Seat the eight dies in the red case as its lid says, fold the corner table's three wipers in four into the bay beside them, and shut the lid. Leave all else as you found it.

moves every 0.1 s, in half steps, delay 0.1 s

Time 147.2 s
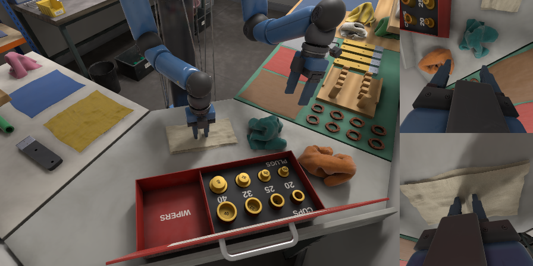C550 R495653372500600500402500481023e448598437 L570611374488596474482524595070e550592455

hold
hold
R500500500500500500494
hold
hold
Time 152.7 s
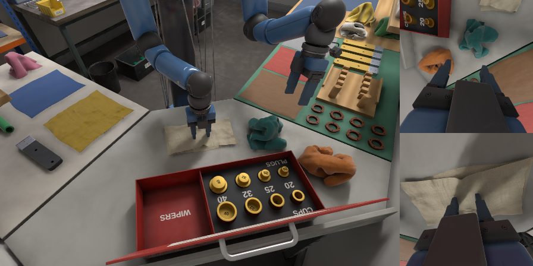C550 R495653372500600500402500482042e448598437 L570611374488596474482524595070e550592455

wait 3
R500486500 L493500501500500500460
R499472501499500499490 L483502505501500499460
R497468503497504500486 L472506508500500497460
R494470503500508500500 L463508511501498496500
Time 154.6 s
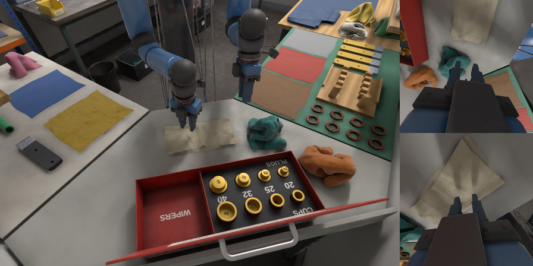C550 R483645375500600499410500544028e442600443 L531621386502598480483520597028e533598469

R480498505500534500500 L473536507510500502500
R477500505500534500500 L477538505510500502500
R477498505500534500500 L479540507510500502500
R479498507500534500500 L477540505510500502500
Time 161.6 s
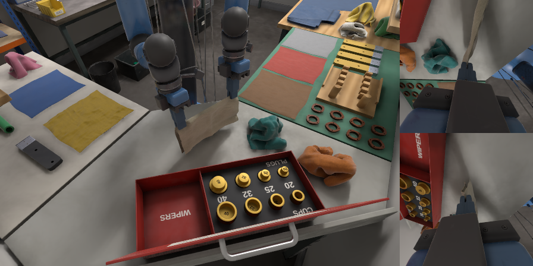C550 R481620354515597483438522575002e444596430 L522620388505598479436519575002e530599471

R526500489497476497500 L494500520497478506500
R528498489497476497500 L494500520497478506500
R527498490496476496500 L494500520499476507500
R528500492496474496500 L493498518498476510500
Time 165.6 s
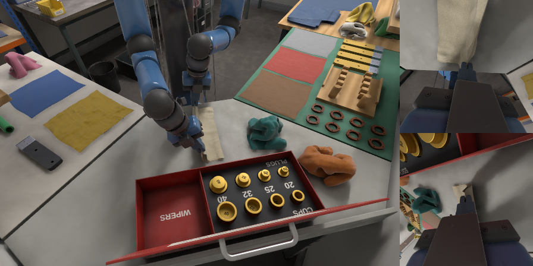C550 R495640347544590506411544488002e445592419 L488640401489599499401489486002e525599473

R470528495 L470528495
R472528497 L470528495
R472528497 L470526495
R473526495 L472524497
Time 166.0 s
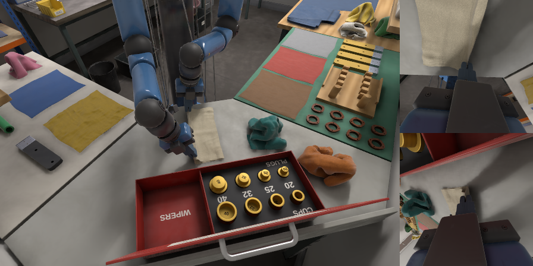C550 R488647346544590506411544488002e442592420 L481647400489599499401489487002e523598471

R476522495 L476524498
R484514498 L486514500
hold
L500498500
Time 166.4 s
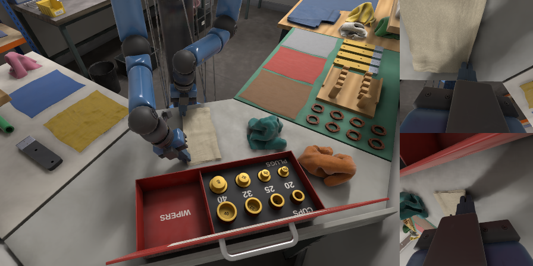C550 R483651345544590506411544488002e441592420 L476651399489599499401489487002e521598470

hold
hold
L500500500
R500498500500500500518 L500500500500500500528
R500496500
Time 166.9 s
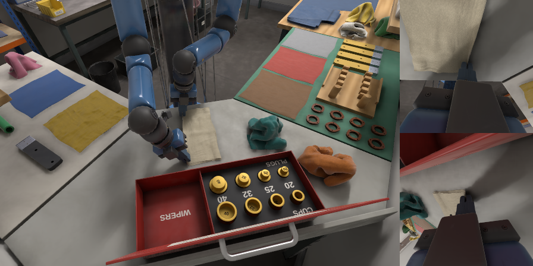C550 R483651345544590506411544488002e441592420 L476651399489599499402489487002e521598470

R500492500 L500498500
hold
L500498500
hold
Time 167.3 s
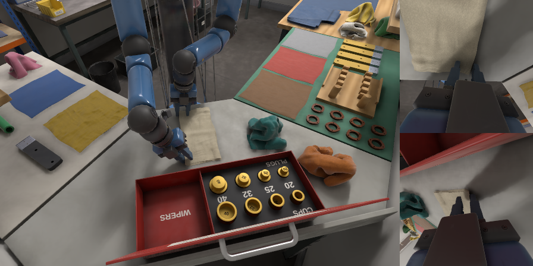C550 R483650345544590506411544488020e441592420 L476651399489599499402489487030e521598470

hold
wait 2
R496486499 L500492500
R489470500 L500484500
R482456504496494501500 L500476500
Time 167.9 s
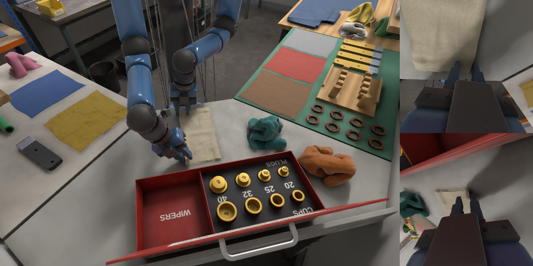C550 R483648345544590506411544488020e440592420 L476650399489599499402489487030e521598470

R476450510494486503500 L501470501500500500490
R474466519490480504500 L506466503500504497500
R477486525486474505500 L511466506500510497500
R481496527484470507500 L518478507497516497500
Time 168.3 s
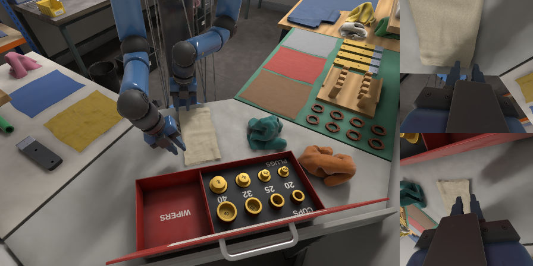C550 R477640348541591505412541475020e439594422 L477643399490599499401490489030e521598469

R481498527486468508500 L524492507497520497500
R481498527487470507500 L524498507499522496500
R481498527486470505500 L521500507499522496500
R480498528484470507500 L521502507499520496500
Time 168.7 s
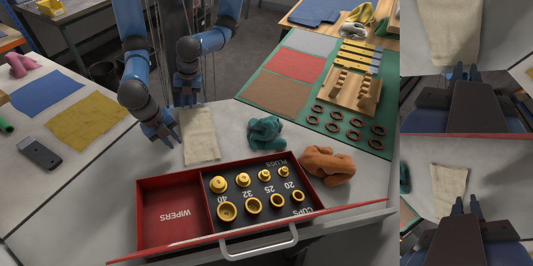C550 R473640354535594504419532451020e438596428 L482641401492600498400492504020e522598471

R481498527484470507500 L524502507499520496500
R481498527484470507500 L524500507499520496500
R481498527486470508500 L524500507499520496500
R483498528487470507500 L524500507499522496500
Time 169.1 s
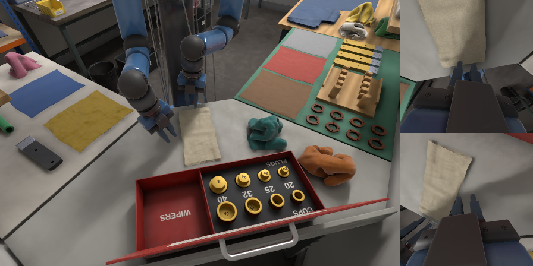C550 R469639360529596499432520430020e436599436 L487642402495600498402495520020e524599473

R484498530487470507500 L521500507497522497500
R485500531487470507500 L521500507497520497500
R485500531487470507500 L524500507499520496500
R488500531490472507500 L524500507499520496500
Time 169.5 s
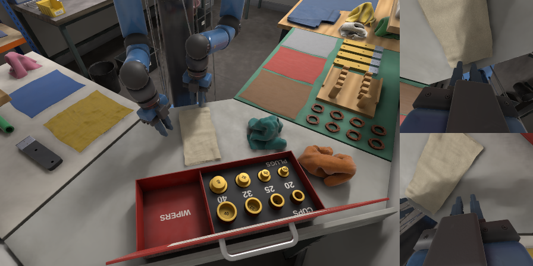C550 R465639366525597496449509414020e435601444 L492642404497600497407498536020e526600476

R491500528493476504500 L523500506499520496500
R493500524496480504500 L521502507499520496500
R496500521496482504500 L520502506497522497500
R497502523496482504500 L516500504497522497500
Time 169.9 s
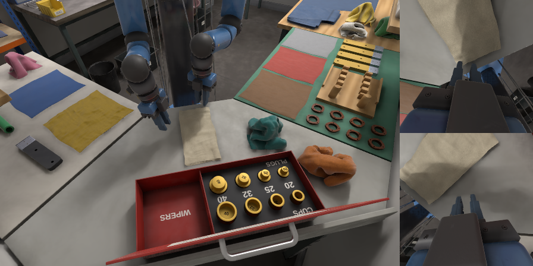C550 R464639372522597495465503406020e434601450 L497642405499600496413501550020e528600479

R497500523496482504500 L513500504497520497500
R497500525499484504500 L511502503499520499500
R498502527499484504500 L508502503499522499500
R500502525499482504500 L506502503499522499500
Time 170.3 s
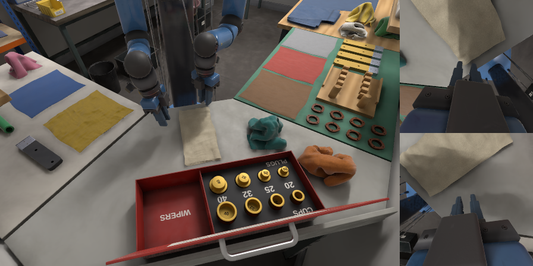C550 R463639378519598495478499403020e433602455 L500642406500600495423503563020e529601481

R498502527501482504500 L506502503499520499500
R500502528501484504500 L504502501499520499500
R502504528500484506500 L504502501500520497500
R501504530500482506500 L503502503500522497500
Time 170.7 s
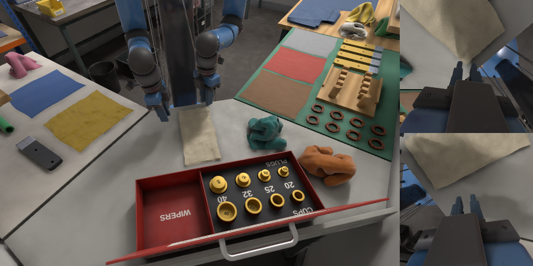C550 R463640384516599497491499400020e432602459 L501643406500600494434505575020e530601483

R501502530501482504500 L501502501499522499500
R502502531501484504500 L501502501499520501500
R504502530501484504500 L501500501500520500500
R507504530499484504500 L501500501499522499500
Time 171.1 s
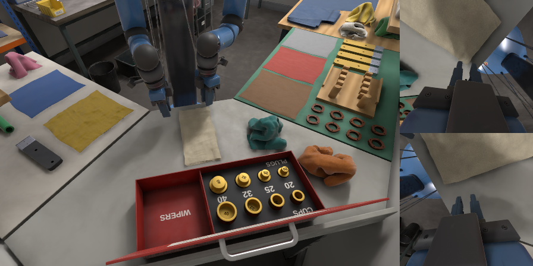C550 R464641390513599500504499400020e430602463 L501643407500600493447506585020e530601484

R510506530499486504500 L500502500499522499500
R512506524499490504500 L500502500500520500500
R514506520497496503500 L500502500500520500500
R517506517497498503500 L501502501499522499500
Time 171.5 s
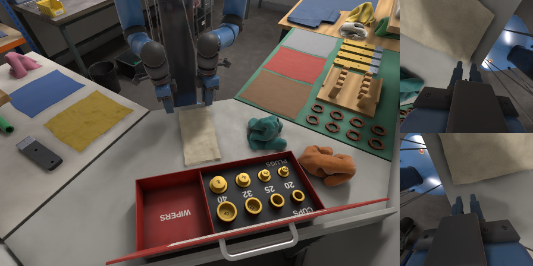C550 R466642396509600499513498401020e428601467 L501644407499600493462506592020e530601484

R518504516494500503500 L501502501499522499500
R520506514494500503500 L501502501499520499500
R520506517497500503500 L501502501500518500500
R520506514497500503500 L501502501500514500500
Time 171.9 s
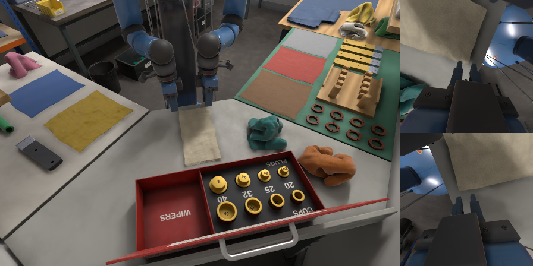C550 R470643400507600496514495401020e426601469 L502644407499600492477507597020e530601485

R520506514496500501500 L500502500500512500500
R517506514496500501500 L499500501500510500500
R515504513496500501500
R510502507 L500500500499502499500
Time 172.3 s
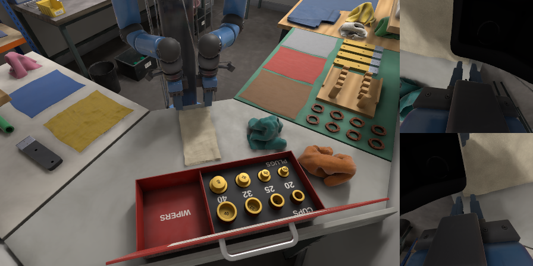C550 R474645403505600493514492401020e424601470 L502644407498600492486507599020e531601485

hold
R500500500
hold
hold
R500508500 L499508501
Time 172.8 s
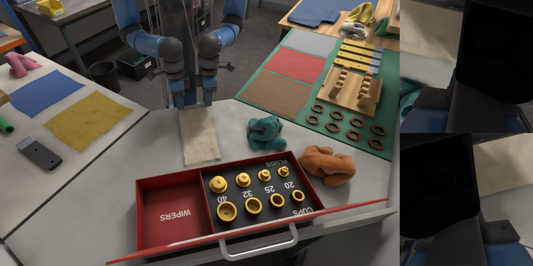C550 R475645403505600492514492401020e424601470 L502645407499600492486508599020e531601485

R501518499501500501500 L497518500500500503500
R501522499 L496524499
R503522497 L497522497
R501520499 L497518500
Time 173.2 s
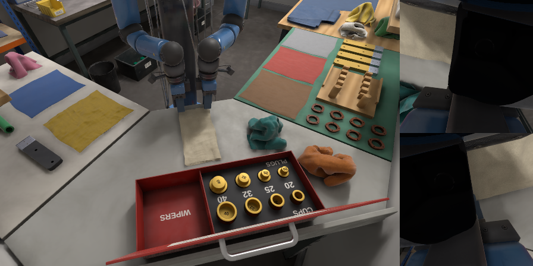C550 R475649403504600493514492401020e424601470 L501649407497600492486508599020e531601486

R500516497 L497514500
R500510500 L499512499
R500508500 L500510500
R500508500 L500508500
